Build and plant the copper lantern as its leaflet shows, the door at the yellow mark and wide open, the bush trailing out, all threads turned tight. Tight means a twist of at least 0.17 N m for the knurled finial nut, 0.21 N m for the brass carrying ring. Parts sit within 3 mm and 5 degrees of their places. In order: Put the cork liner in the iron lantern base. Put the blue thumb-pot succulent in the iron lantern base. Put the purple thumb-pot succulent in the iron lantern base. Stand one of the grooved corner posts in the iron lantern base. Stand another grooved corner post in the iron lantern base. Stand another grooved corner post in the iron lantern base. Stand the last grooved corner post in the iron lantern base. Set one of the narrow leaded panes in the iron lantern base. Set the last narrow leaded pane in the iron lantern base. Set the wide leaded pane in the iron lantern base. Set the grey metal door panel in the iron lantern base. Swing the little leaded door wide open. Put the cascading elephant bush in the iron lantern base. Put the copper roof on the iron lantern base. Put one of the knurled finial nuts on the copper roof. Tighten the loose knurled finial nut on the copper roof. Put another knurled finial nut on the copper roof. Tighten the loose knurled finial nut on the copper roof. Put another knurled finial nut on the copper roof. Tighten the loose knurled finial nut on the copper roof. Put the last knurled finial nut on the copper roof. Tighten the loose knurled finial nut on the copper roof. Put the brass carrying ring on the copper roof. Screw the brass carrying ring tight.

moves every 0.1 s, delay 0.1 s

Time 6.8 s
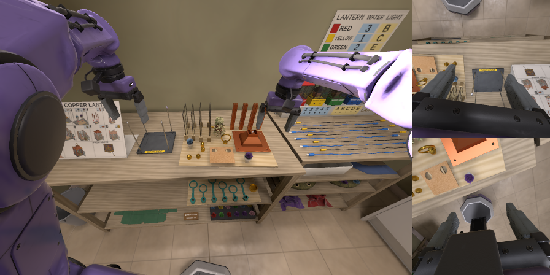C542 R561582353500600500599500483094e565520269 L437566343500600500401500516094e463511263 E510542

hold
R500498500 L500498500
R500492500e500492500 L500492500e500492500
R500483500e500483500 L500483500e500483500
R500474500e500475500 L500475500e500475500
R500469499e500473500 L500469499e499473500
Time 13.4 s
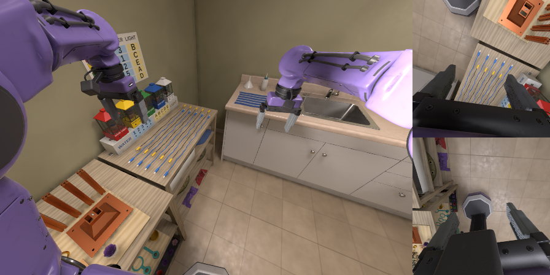C542 R561582353500600500599500483094e565520268 L436566343500600500401500516094e458509262 E510542

L498500499 B501499558
B500499565
B500499570
L499500499 B500499574
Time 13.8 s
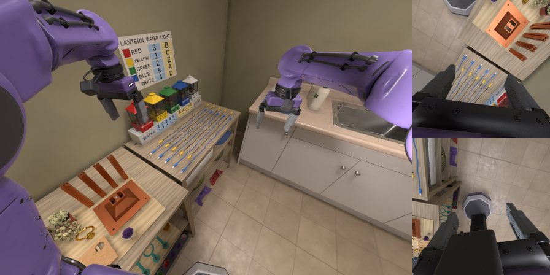C542 R561582353500600500599500483094e566521268 L436566343500600500401500516094e458509263 E510542

B501499577
R499500499 B501499581
B501499583
R499500500 B501499585
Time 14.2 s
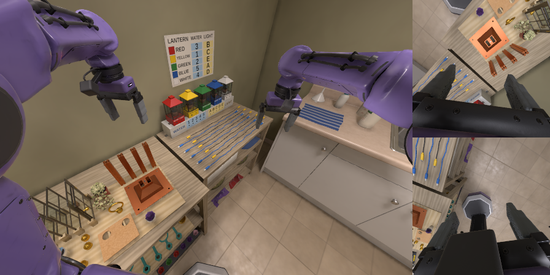C542 R561583353500600500599500483094e566521267 L436566343500600500401500516094e459509263 E510542

B501499586
B501499587
B501499586
B501499584
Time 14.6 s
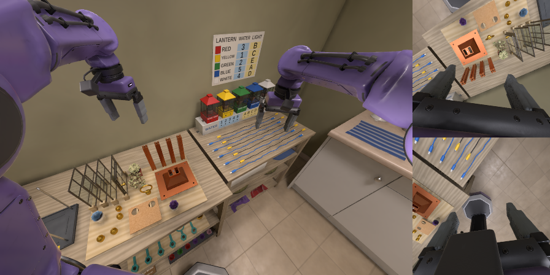C542 R561583353500600500599500483094e566521267 L436566343500600500401500516094e459509263 E510542

B501499581
B501499578
B501498575
B501498570
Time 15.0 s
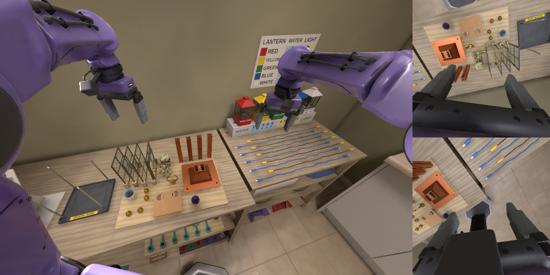C542 R561583353500600500599500483094e566521268 L436566343500600500401500516094e459509263 E510542

B501498565
R501499499 B501498559
B501498553
B502498546
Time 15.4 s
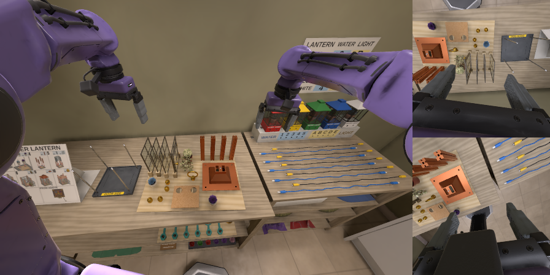C542 R561582353500600500599500483094e566521268 L436566343500600500401500516094e458509262 E510542

L502499500 B502498539
R502501500 B502498532
B501498524
L501500500 B501498515
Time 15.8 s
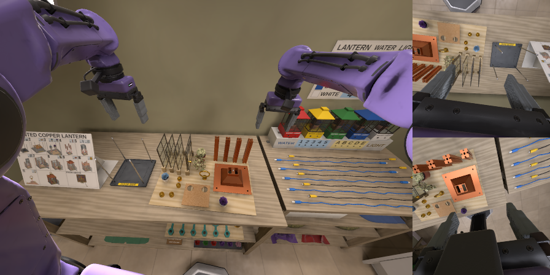C542 R561582353500600500599500483094e565521269 L436566343500600500401500516094e458509262 E510542

R502500498 B501498507
hold
L502500500
hold
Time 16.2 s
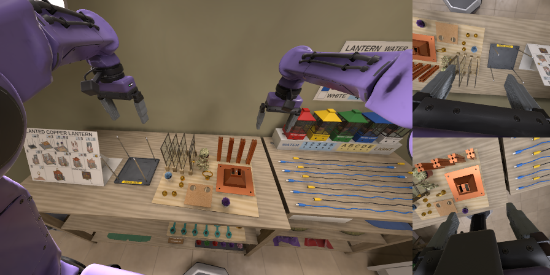C542 R562583353500600500599500484094e565520269 L437566343500600500401500516094e457509262 E510542

R499499501
L499500500
hold
hold
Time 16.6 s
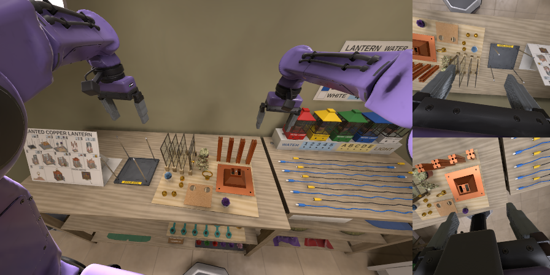C542 R561582353500600500599500483094e565521269 L437566343500600500401500516094e458509262 E510542

hold
B500500500
E513506
E537517
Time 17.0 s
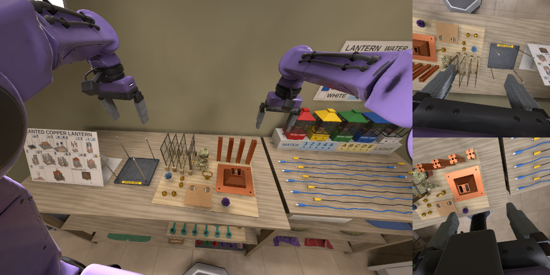C542 R561582353500600500599500483094e565521269 L437566343500600500401500517094e457509262 E510542

E559528
E565531
E549523
hold
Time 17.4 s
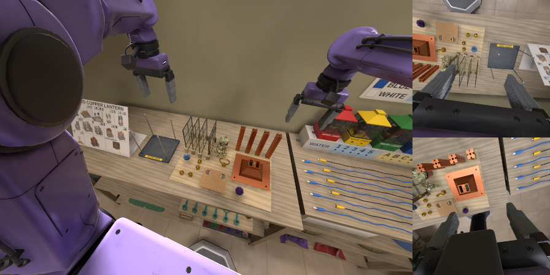C548 R587580338500600500593500462094e572518255 L463564355500600500407500538094e466507271 E522548

hold
hold
hold
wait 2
R506500497500502500500
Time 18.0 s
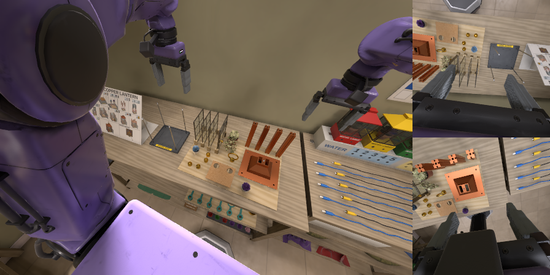C550 R594580332500600500590500456094e574518251 L471564358500600500410500544094e468506274 E526550

R513499493500504500500
R526499487500508500500
R538498481500512500500
R549498474500516500500
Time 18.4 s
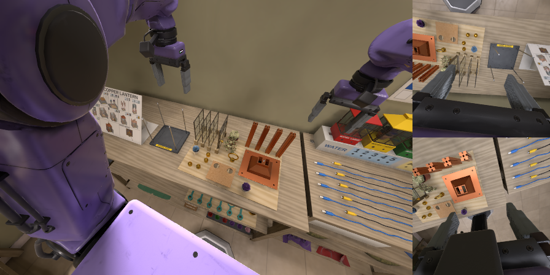C550 R600579329500600500587500451094e575517249 L471564358500600500410500544094e469506274 E526550

R557497466500519500500
R561497457500521500500
R563496449500522500500
R560497440500522500500
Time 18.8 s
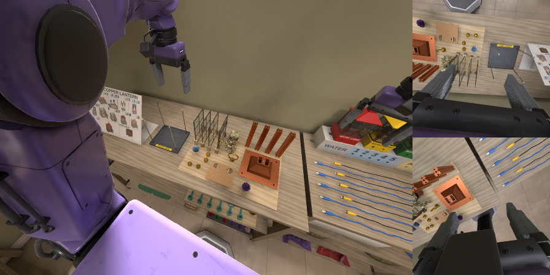C550 R620579317500600500573500432094e581515243 L471564358500600500410500544094e468506274 E526550

R557497433500522500500
R551497429500522499500
R546497427499521499500
R538497432499519500500
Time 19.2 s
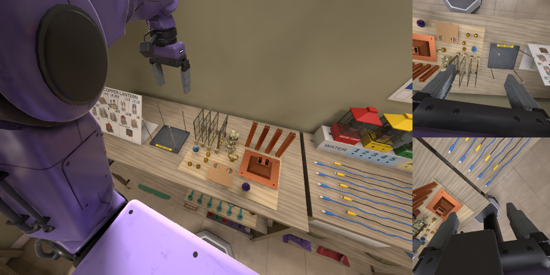C550 R640578293500600501552501414094e587512230 L471564358500600500410500544094e468506274 E526550

R531497440499516500500
R523498455499512500500
R515499469499508499500
R508499484
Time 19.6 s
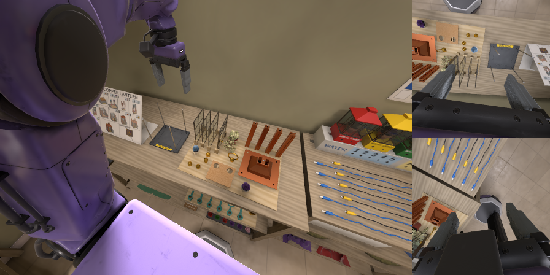C550 R651577274500600501535501406094e588510219 L471563358500600500410500544094e468506274 E526550

hold
hold
R500500500
hold
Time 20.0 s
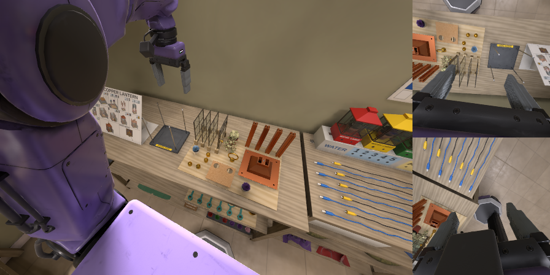C550 R652577271500600500533500406094e588509217 L471564358500600500410500544094e468506274 E526550

hold
L502501500500500499500
L507504502500499497500
L515509505501497495500
L524514508501495492500e497500506
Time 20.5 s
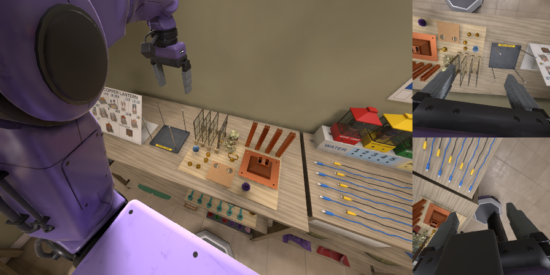C550 R652577271500600500533500406094e588509217 L473564358502600500410502543094e468506274 E526550

L534518509501493488500e495500508
L544521510501490484500e493500510
L553523511501487481500e494501511
L560523511500484478500e493501513
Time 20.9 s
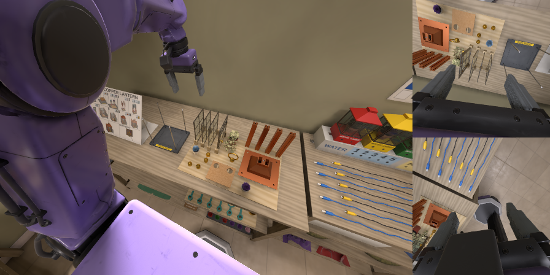C550 R652577271500600500533500406094e588509217 L485571361517599502407515534094e467506277 E526550

L567522509498481475500e491502515
L572521507496478473500e490502517
L576517506493475471500e489503518
L577513504489471469500e488503520
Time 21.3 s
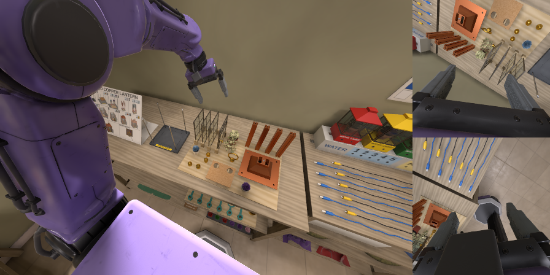C550 R652577271500600500533500406094e588509217 L509579365544590507410543511094e465507282 E526550

L575508502485467468500e487504521
L571504501482464469500e485505521
L565501499478461470500e484506522
L557500498473459471500e483508523
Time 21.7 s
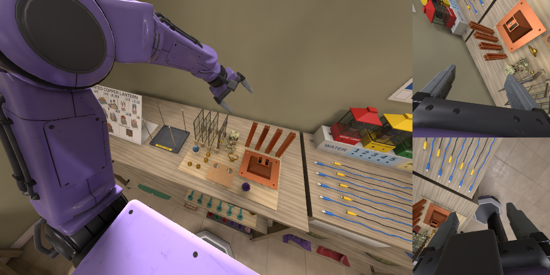C550 R652577270500600500533500406094e588509217 L536582366570570516436570468094e461509289 E526550

L547499496470457472500e482509523
L537500496468457475500e482510523
L526501497468457479500e482511523
L515502499470458483500e483512523
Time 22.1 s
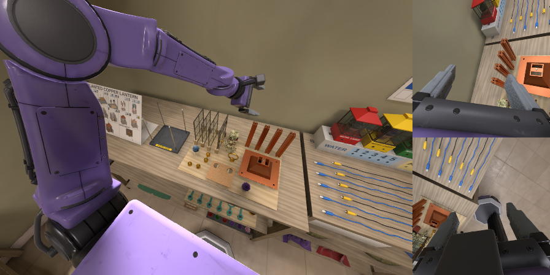C550 R652577271500600500533500406094e588509217 L553582365577554533489562422094e456511297 E526550

L505503500472460488500e484513522
L496505500474462493500e485513521
L488508499476465498500e487513519
L481510497478467502500e490513517
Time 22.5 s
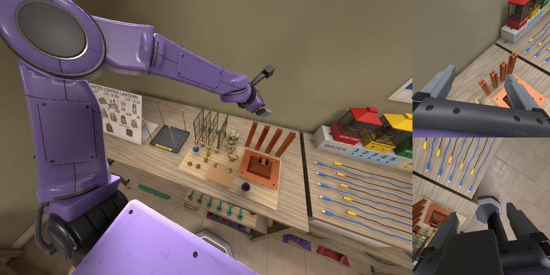C550 R652577271500600500533500406094e588509217 L554584365565558549538531413094e450516305 E526550

L476511495479470505500e491513516
L472511491479473508500e492514515
L470510487479476510500e492513515
L469509481479478511500e493513513
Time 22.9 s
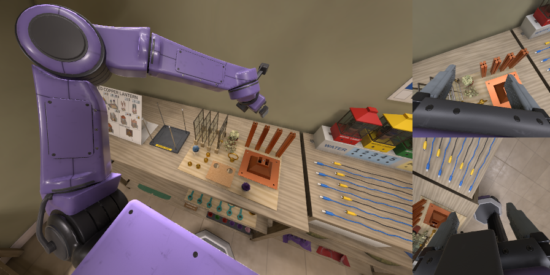C550 R652577271500600500533500406094e588509217 L546588362542575551567513427094e446521311 E526550

L469507476478480511500e493512512
L470506473478482511500e494512511
L472503470478485510500e494512510
L474500470479487510500e495511509
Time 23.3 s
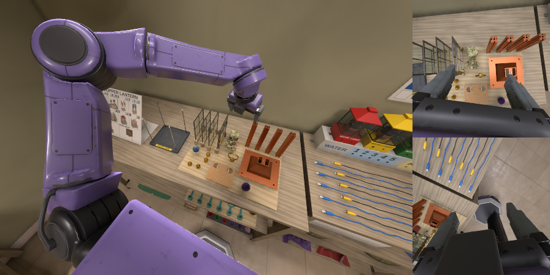C550 R652577271500600500533500406094e588509217 L535590354520591536582505443094e443525315 E526550

L477497470480489509500e495510508
L479495472482491508500e496508507
L482495475484492507500e496507506
L485494478487494506500e497506505
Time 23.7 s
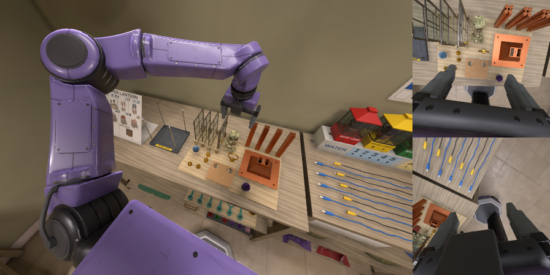C550 R652577271500600500533500406094e588509217 L527589343507599515589501453094e441529318 E526550

L488495482489495505500e498505504
L490495486491497504500e499504503
L493496490494498503500e499503501
L496498494496499502500
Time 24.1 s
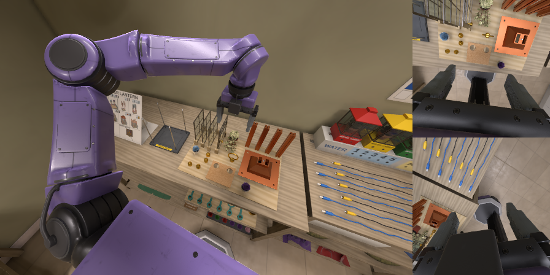C550 R652577271500600500533500406094e588509217 L523587337501600502591500459094e440531320 E526550

hold
hold
hold
L500507500500500500471
L500516500
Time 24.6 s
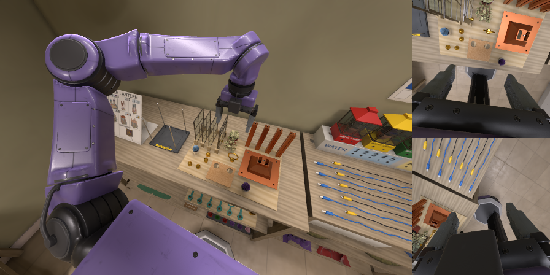C550 R652577271500600500533500406094e588509217 L522586336500600500591500459094e440531320 E526550

L499533499
L498547499
L497561499
L497568499
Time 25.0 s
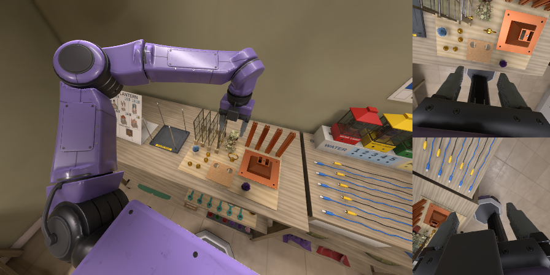C550 R652577271500600500533500406094e588509217 L522596336500600500591500459065e439535323 E526550

L497572498501500500500
L497573497
L497573497
L497572497
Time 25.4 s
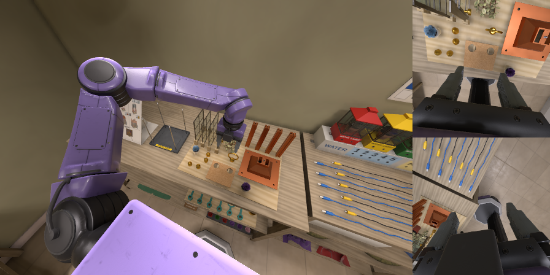C550 R652577271500600500533500406094e588509217 L521621335499600500591501459065e441544328 E526550

L498570498500499499500
L498566498
L498557499
L498546499
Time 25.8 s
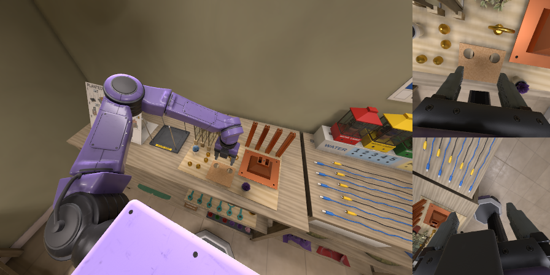C550 R652577271500600500533500406094e588509217 L520647334500600500592500460065e444556332 E526550

L499533499
L500521500
L500510500
hold
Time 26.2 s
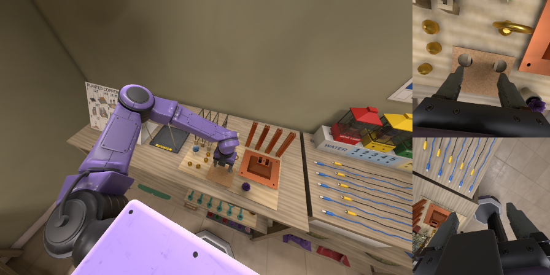C550 R652577271500600500533500406094e588509217 L520661334500600500592500460065e447563334 E526550

hold
L500500500
L500500500
L500500501
L502502504
L504504508
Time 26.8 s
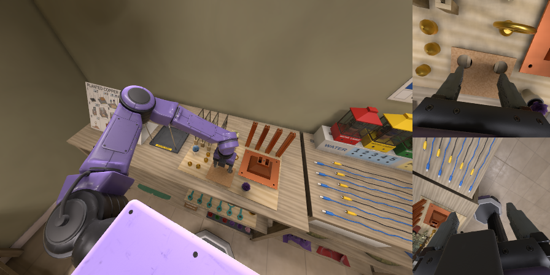C550 R652577271500600500533500406094e588509217 L520661334500600500592500460065e447564334 E526550

L504512508
L503518505
L501519502
L500515501
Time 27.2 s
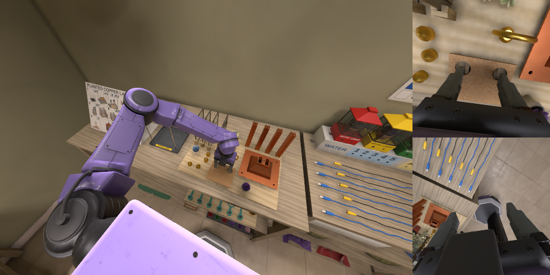C550 R652577271500600500533500406094e588509217 L521665336500600500592500460065e449566334 E526550

L500508500
hold
hold
L500500500
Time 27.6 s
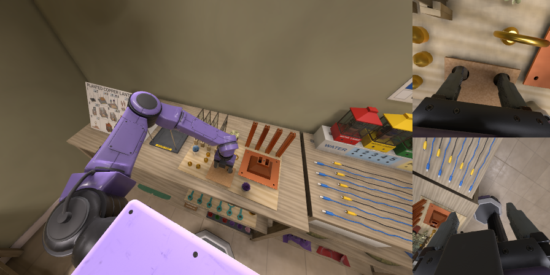C550 R652577271500600500533500406094e588509217 L521669336500600500592500460065e451569334 E526550

hold
L500500500500500500497
hold
L500500500500500500497
L500500500500500500497
L500500500500500500497
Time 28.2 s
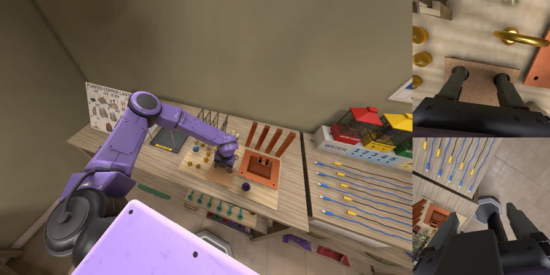C550 R652577271500600500533500406094e588509217 L521669336500600500592500460061e451569334 E526550

L500500500500500500497
L500500500500500500497
L500500500500500500497
L500500500500500500497
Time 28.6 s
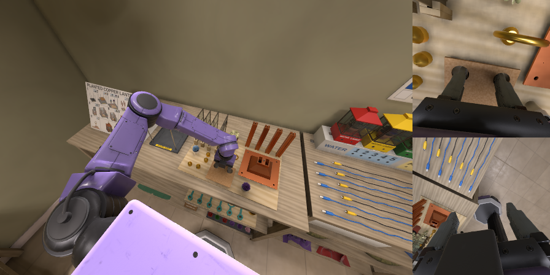C550 R652577271500600500533500406094e588509217 L521669336500600500592500460055e451569334 E526550

L500500500500500500497
L500500500500500500497
L500500500500500500497
L500500500500500500497
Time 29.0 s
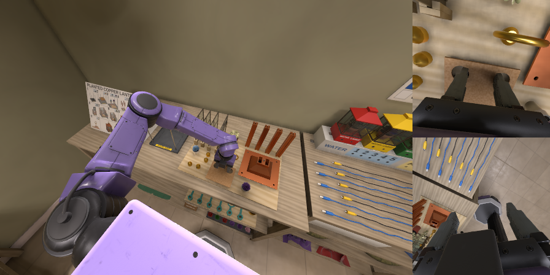C550 R652577271500600500533500406094e588509217 L521669336500600500592500460049e451569334 E526550

L499500500500500500497
L499500500500500500497
L500500500500500500497
L500500500500500500497
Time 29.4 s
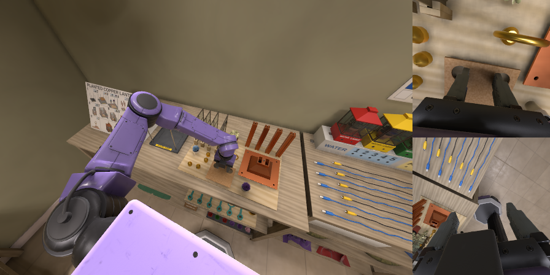C550 R652577271500600500533500406094e588509217 L521669336500600500592500460045e450569334 E526550

L500500500500500500497
L500498500
L500492500
L499483501500500500497
L495468504
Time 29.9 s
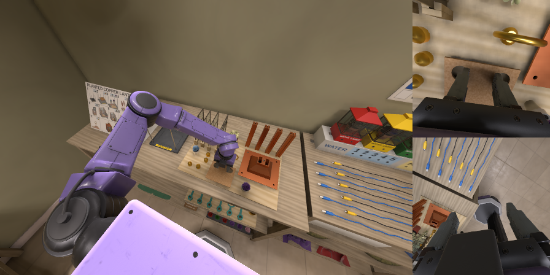C550 R652577271500600500533500406094e588509217 L521668336500600500592500460044e450568334 E526550

L488455508
L477445516
L467442523500499501500
L460442529
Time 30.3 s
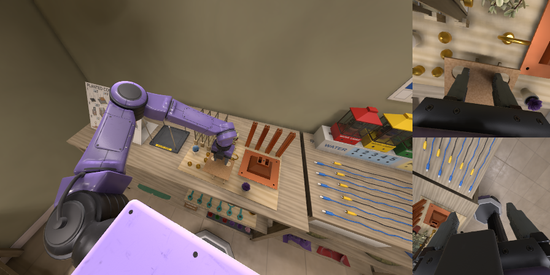C550 R652577271500600500533500406094e588509217 L516652340500600500592500460044e443560333 E526550

R499499500 L456445532500498501500
L453448535
L452450537500498500500
L450453539
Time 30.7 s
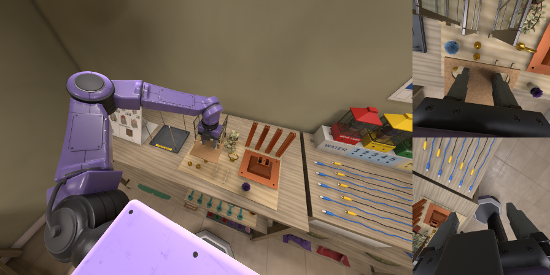C550 R652576270500600500533500406094e588509217 L501632352500600501592500462044e427551328 E526550

L449456541500498501500
L447461544
L447466547499498501500
L445475549
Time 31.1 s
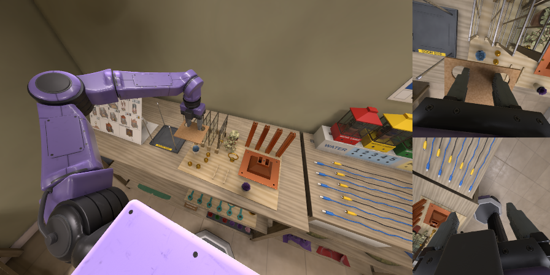C550 R652576271500600500533500406094e588509217 L483617366500600501593500464044e414548321 E526550

L443483551
L441492552500499501500
L441499551501499501500
L445503546
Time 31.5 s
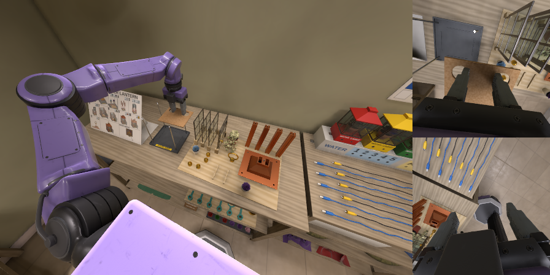C550 R652576270500600500533500406094e588509217 L463611384500600500594500465044e410548319 E526550

L451504539
L462503529
L472503520
L484506511
